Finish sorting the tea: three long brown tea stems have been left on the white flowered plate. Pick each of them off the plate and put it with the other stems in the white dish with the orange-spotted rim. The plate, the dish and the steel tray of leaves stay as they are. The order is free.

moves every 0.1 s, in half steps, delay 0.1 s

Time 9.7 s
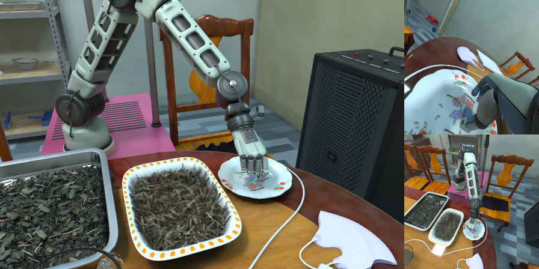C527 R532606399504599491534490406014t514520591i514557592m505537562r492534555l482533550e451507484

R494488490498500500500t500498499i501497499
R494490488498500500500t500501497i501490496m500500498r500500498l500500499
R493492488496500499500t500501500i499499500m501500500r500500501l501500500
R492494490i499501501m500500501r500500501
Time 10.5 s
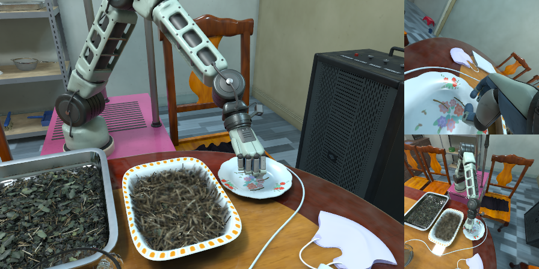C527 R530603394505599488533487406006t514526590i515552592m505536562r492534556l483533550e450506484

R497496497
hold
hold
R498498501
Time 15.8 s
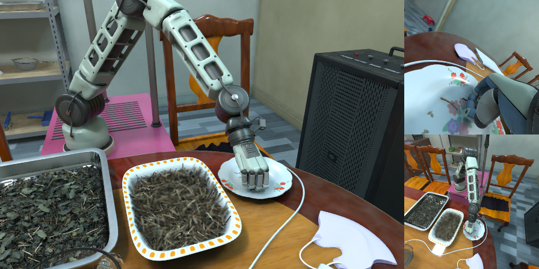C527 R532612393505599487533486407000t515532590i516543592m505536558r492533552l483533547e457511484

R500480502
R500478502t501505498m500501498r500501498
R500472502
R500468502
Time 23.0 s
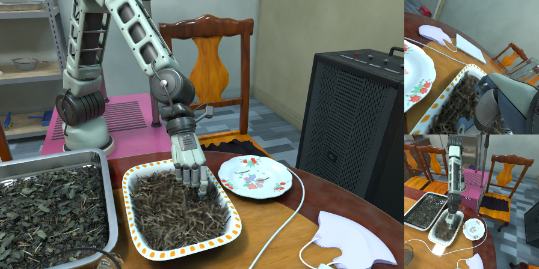C527 R498598382502600495531495405040t513503597i513575599m505536563r492534556l482533550e430498476

R566466550498498500500t500500501
R569480555498498500500
R569496555
R568510553498498500500
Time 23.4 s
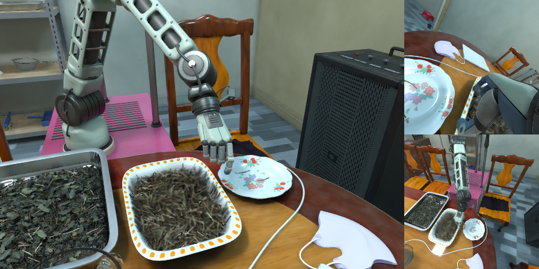C527 R512592393502600494532493405041t513503598i512576599m505536563r492534556l482533550e432498482

R561524547
R549532538499500498500
R533530528499500498500
R519524517
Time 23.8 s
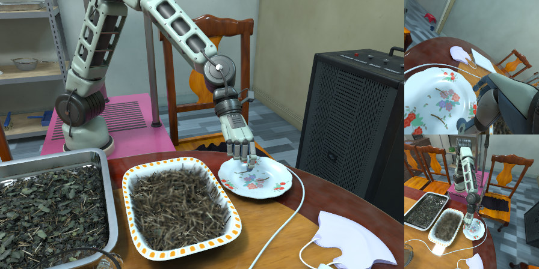C527 R525598402503600492532492406041t513503598i512576599m505536563r492534556l482533550e441501486

R506514508
hold
hold
hold
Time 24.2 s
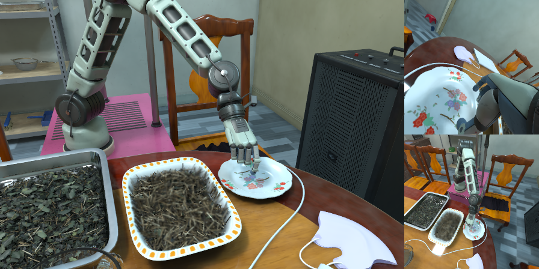C527 R527601403503600492532492406041t513503598i512576599m505536563r492534556l482533550e445502487

hold
hold
hold
hold
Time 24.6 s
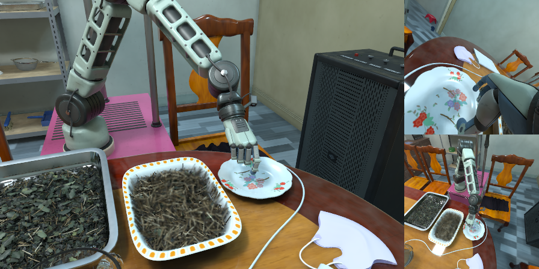C527 R526601403503600492533492406041t513503598i512576599m505536563r492534556l482533550e445502487

hold
hold
hold
hold
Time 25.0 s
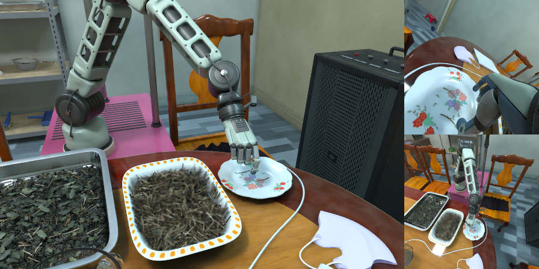C527 R526601403503600492533492406041t513503598i512576599m505536563r492534556l482533550e445502487

hold
hold
hold
hold
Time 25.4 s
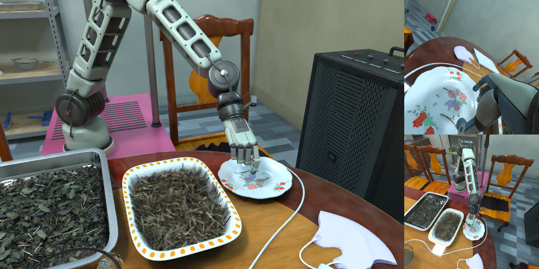C527 R526601403503600492533492406041t513503598i512576599m505536563r492534556l482533550e445502487

R498496500
hold
hold
hold
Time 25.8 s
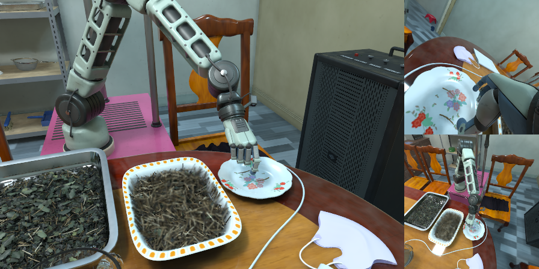C527 R526601403503600492533492406041t513503598i512576599m505536563r492534556l482533550e444502487

hold
hold
R505504503498496500500
R511512505498494500500
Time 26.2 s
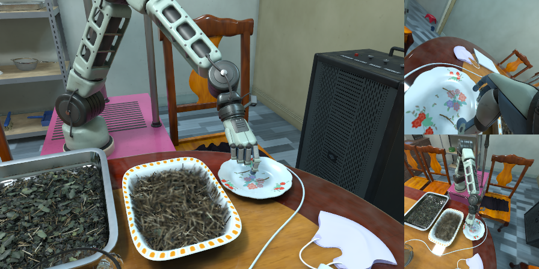C527 R527601403503600492533491406041t513503598i512576599m505536563r492534556l482533550e444502487

R513520505500494502500
R512522503500494500500
R508518502
R503512503500496500500
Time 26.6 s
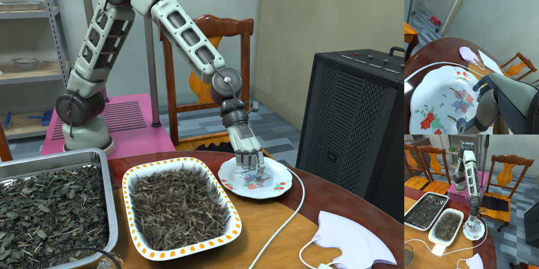C527 R530606403503600492537491408041t513503598i512576599m505536563r492534556l482533550e448504486

hold
hold
R498498501
hold
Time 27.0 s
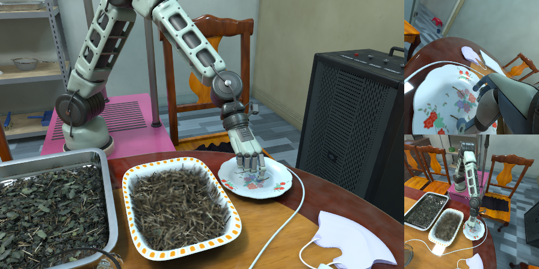C527 R530607404503600492539491408041t513503598i512576599m505536563r492534556l482533550e449505486

hold
hold
hold
hold
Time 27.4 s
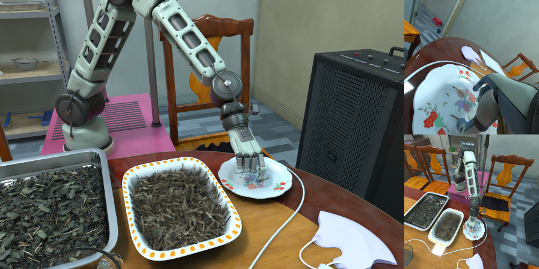C527 R530607404503600492539491408041t513503598i512576599m505536563r492534556l482533550e449505486

hold
R500500500
R500502500
R498504501
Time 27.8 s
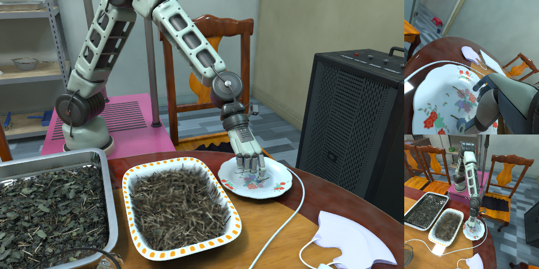C527 R530608403503600492539491408041t513503598i512576599m505536563r492534556l482533550e449505486

R498504501
R500504502
R500504502
R498504501
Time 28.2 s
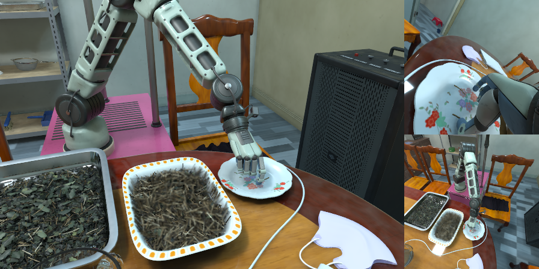C527 R530609403503600492539491408041t513503598i512576599m505536563r492534556l482533550e450506486

R498498501
Rt500499500
hold
hold
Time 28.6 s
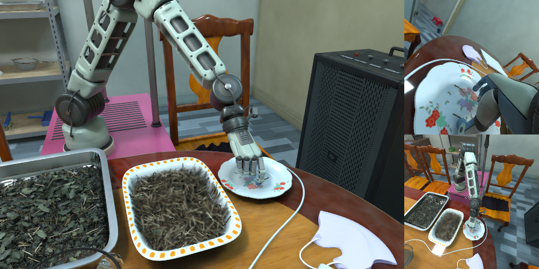C527 R530609403503600492539491408041t513503598i512576599m505536563r492534556l482533550e450506486

hold
hold
hold
hold
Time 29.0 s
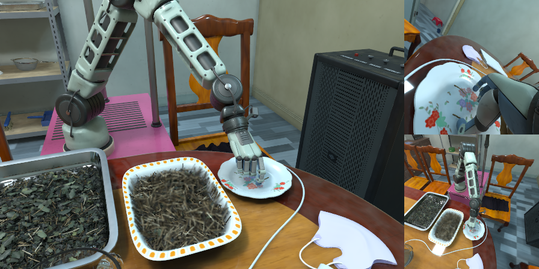C527 R530609403503600492539491408041t513502598i512576599m505536563r492534556l482533550e450506486

hold
hold
Rt499500501
hold
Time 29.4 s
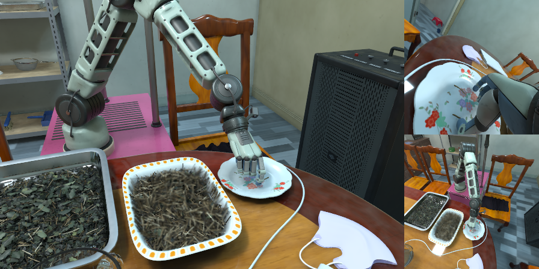C527 R530609404503600492539491408041t513502598i512576599m505536563r492534556l482533550e450506486

hold
R501500494
R503500486t500499500
R506500483
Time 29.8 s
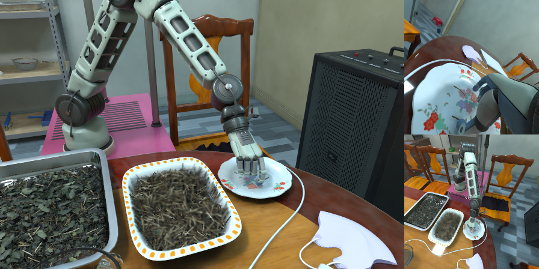C527 R530609403503600492539492408042t512502599i512576599m505536563r492534556l482533550e450506486

R506500481
R506500483
R506500485
R504500491498500500500t500501499
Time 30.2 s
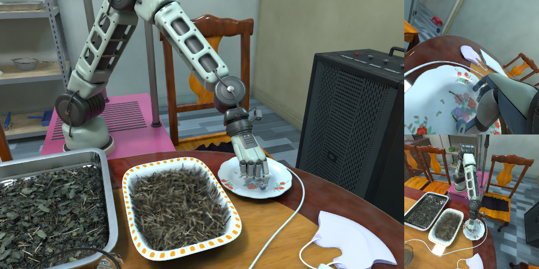C527 R532609399503600492539492408043t512501599i512576599m505536563r492534556l482533550e451507482

hold
Rt500501500
hold
hold
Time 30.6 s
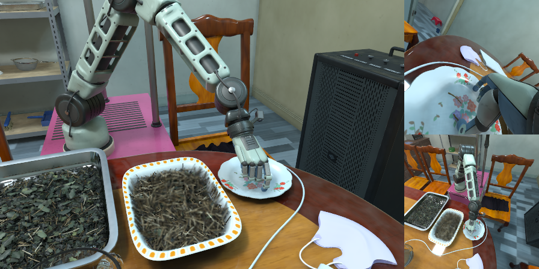C527 R532609398503600492539491408042t512502598i512576599m505536563r492534556l482533550e452508482

Rt501501500
hold
hold
R500496502t500505495i500493492
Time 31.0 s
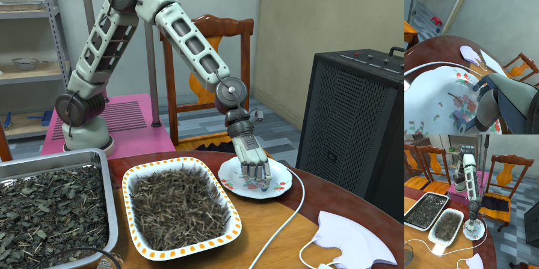C527 R532609398503600492539491408041t513503598i512576599m505536563r492534556l482533550e452508482

R500494502500500500500t501512492i501488492
R500490502i501489494
R498486501502500500500t501508497i502490499
R500486502t501512499i501488500
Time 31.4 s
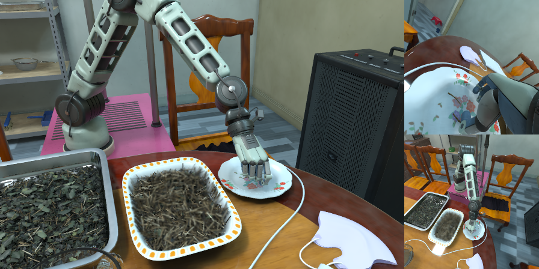C527 R532608398503600492539492408024t513513591i513564591m505536563r492534556l482533550e451508482

R500488502i501492500
R501488502502498500500i501495500
R501488502t500504500i500497500
R501488504t499494499i500497499m500500499r500500499
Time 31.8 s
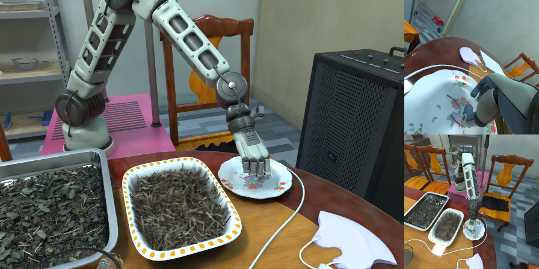C527 R533606398502600494539493408008t514524591i515554592m505536563r492534556l482533550e449507480

R503488507t500497499i501495498m500500498r500500497l501500498
R505490505502500500500t501501500i500500501m500501500r499500500l501500500
R505492505i500501501
R504494507t500504500m500500501
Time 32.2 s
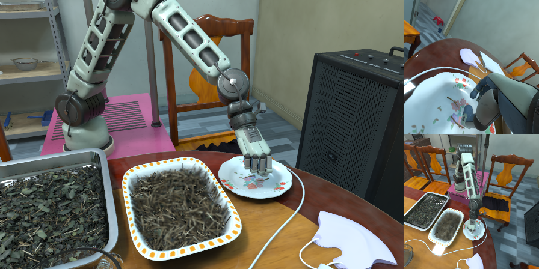C527 R534604399502600495539494408008t514523590i515552592m505537562r492534554l482533549e448506480

R503494507502498500500t500501499i500498499
R501496504t500501500i500501500
R501498502i500501500
R501498504
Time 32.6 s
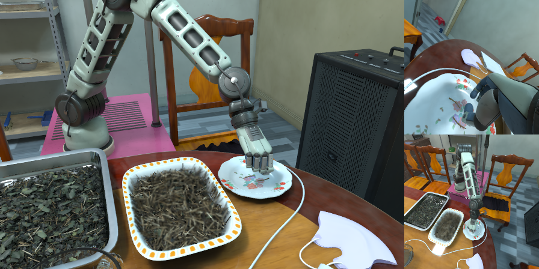C527 R534604400502600496540495409006t514525590i515552592m506536562r491534555l482533550e448506479

hold
hold
hold
hold
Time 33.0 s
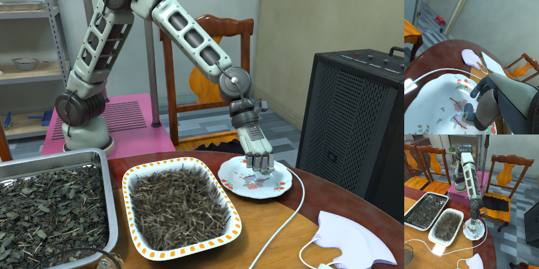C527 R535604400502600496540495409007t515526591i515553592m506536562r491534555l482533550e448506479

hold
hold
hold
hold
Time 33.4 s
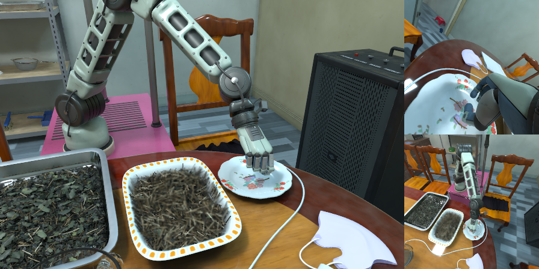C527 R535604400502600496540495409007t515526591i515553592m506536562r491534555l482533550e448506479

hold
hold
hold
hold
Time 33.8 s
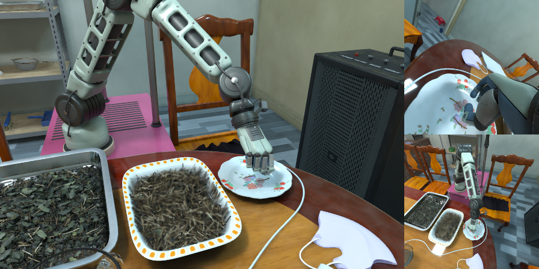C527 R535604400502600496540495409007t515526591i515553592m506536562r491534555l482533550e448506479

hold
hold
hold
hold
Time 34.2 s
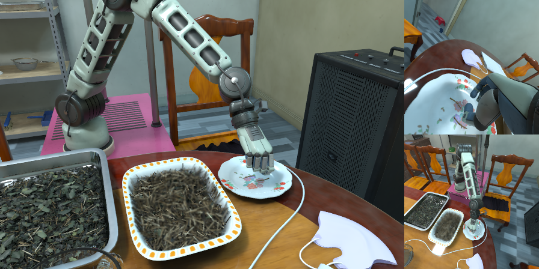C527 R535604400502600496540495409007t515526591i515553592m506536562r491534555l482533550e448506479

hold
R505506503500502500500
R511516505500504500500
R513526505500504500500
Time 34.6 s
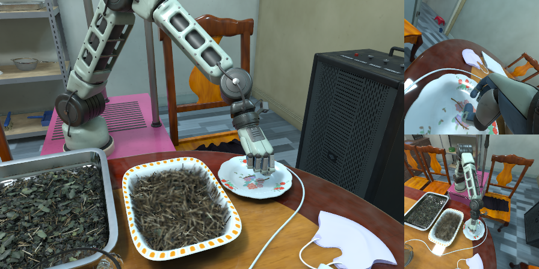C527 R536605400502600496539496408007t515526591i515553592m506536562r491534555l482533550e449507479

R511526507500504500500
R507522506
R503516503500502500500
hold
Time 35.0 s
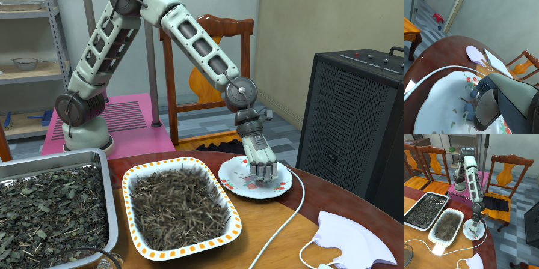C527 R538611401501600496537496407007t515526591i515553592m506536562r491534555l482533550e454510480

hold
hold
hold
hold
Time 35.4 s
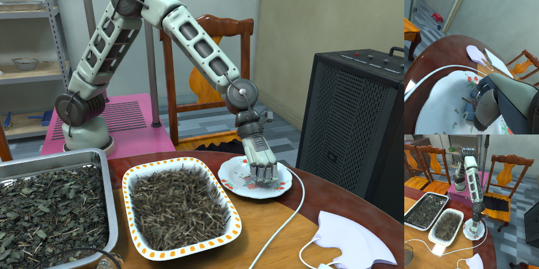C527 R538612401501600496537496407007t515526591i515553592m506536562r491534555l482533550e455511480

hold
hold
hold
hold
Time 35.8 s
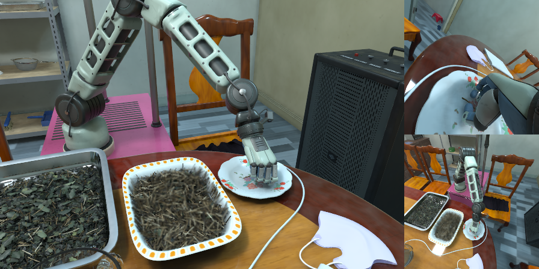C527 R538612401501600496537496407007t515526591i515553592m505536562r491534555l482533550e455510480

hold
R500500502
hold
R498500501
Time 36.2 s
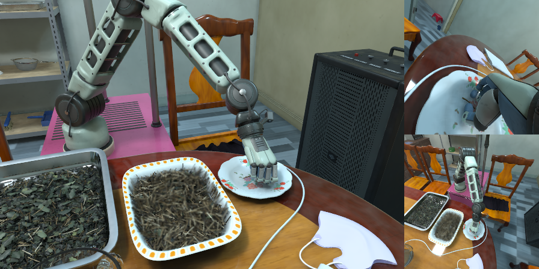C527 R538612401501600496537496407007t515526591i515553592m506536562r491534555l482533550e455511480

R498500501
hold
R500500500
hold
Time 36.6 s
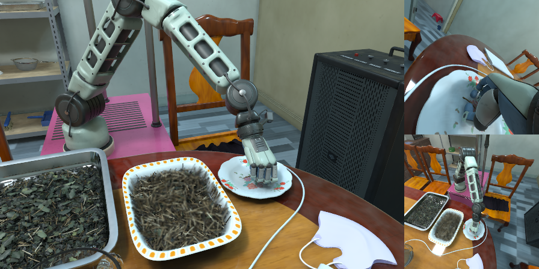C527 R538612401501600496537496407006t515526590i515553592m506536562r491534555l482533550e455511480

R498500501
hold
hold
hold
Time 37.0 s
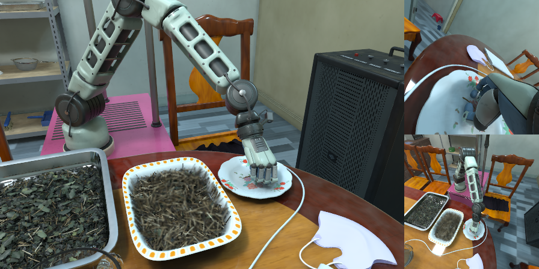C527 R538612401502600496537496407006t515526590i515553591m506536562r491534555l482533550e455511480

Ri499500500
hold
hold
hold
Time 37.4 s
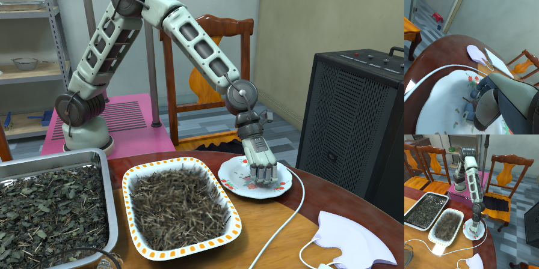C527 R538612401502600496537496407006t515526590i515553591m506536562r491534555l482533550e455511480

Rt500504500i501495500
hold
hold
Rt500502500i500496500
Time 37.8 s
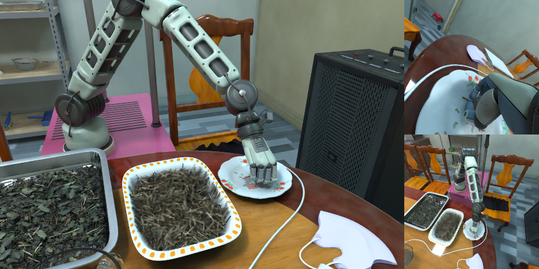C527 R538612401502600496537496407001t515529590i516549591m506536562r491534555l482533550e455511480

Rt500502501i500496501
Rt500502501i500496501
Rt500503500i501496500
Rt500504500
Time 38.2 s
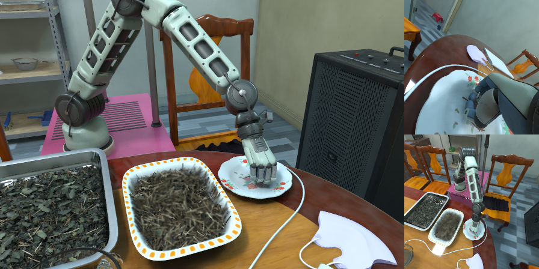C527 R538612401502600496537496407000t515532590i516544592m506536562r491534555l482533550e455511480

Rt500504500
Rt500501499
Rt500503498i500496498m500500498r500500498l500500499
Ri500496497m500500497l500500498
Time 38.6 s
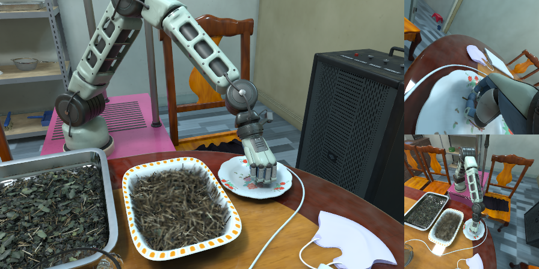C527 R538612401502600496537496407000t515533591i516543592m506536562r491534555l482533550e455511480

Ri501495498r500500497
Rt501504498m500500497l501500498
hold
R500498502m500500497r500500498l501500498
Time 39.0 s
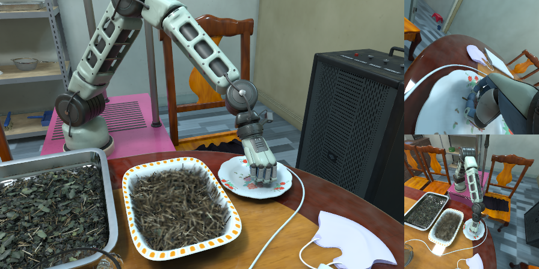C527 R538612401502600496537496407000t515532590i517542592m506536559r491534552l482533547e455511480

hold
hold
Rm500501498r500501498l500501498
hold
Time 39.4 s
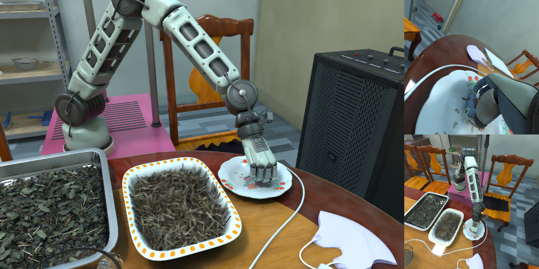C527 R538612401501600496537496407000t515532590i517542592m506536556r491534551l483533546e455511480

R500496502
R500490502
R498484501
R498480500
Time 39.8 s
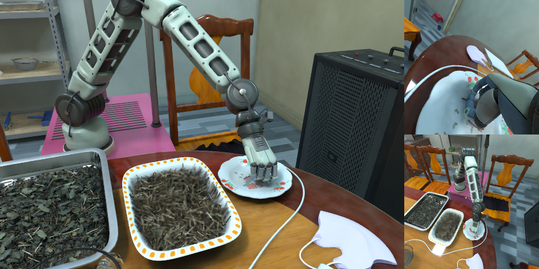C527 R538611401501600496537496407000t515532591i517542592m506537555r492534549l482534544e455511480

R498476500
R498472501
R500470502
R500480502
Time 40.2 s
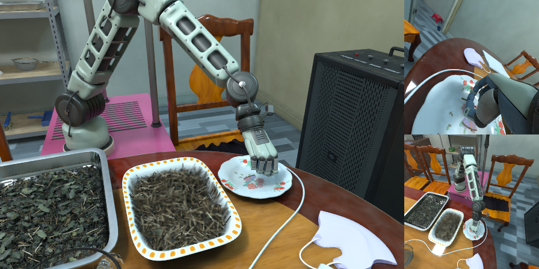C527 R538606401501600496537496407000t515532591i517542592m506537555r492534549l482534544e452509480

hold
hold
hold
hold
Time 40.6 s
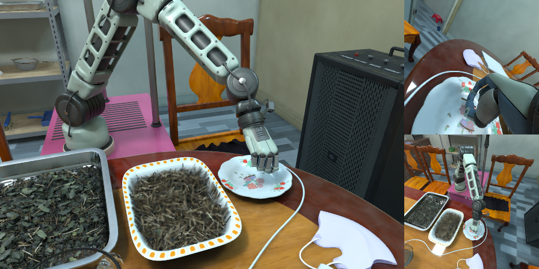C527 R538605401501600496537496407000t515532591i517542592m506537555r492534549l482534544e451508480

hold
hold
hold
hold
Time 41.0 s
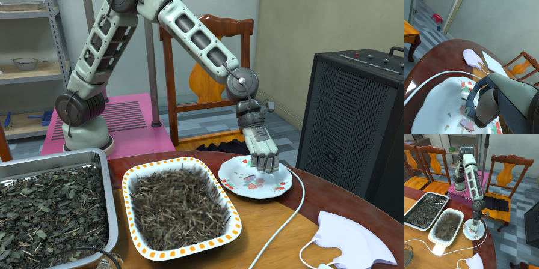C527 R538605401501600496537496407000t515532591i517542592m506537555r492534549l482534544e451508480

hold
hold
hold
hold
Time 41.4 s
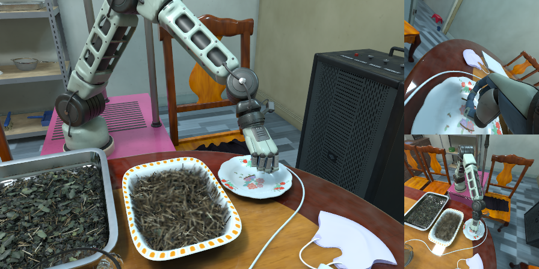C527 R538605401501600496537496407000t515532591i517542592m506537555r492534549l482534544e451508480

hold
hold
hold
hold
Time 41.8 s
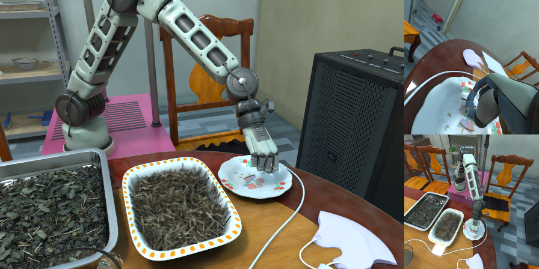C527 R538605401501600496537496407000t515532591i517542592m506537555r492534549l482534544e451508480

hold
R483478494
R463460483500502500500
R443450470500504500500
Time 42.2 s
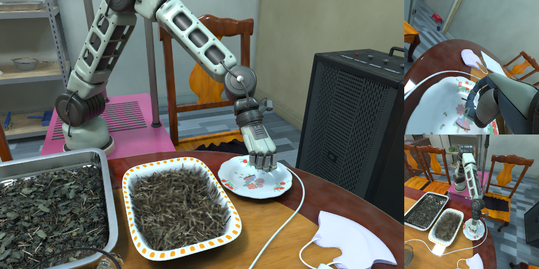C527 R534601399501600496536496407000t515532591i517542592m506537555r492534549l482534544e448506480

R427454463500504500500
R417462458
R413472457500502500500
R410486453500504500500
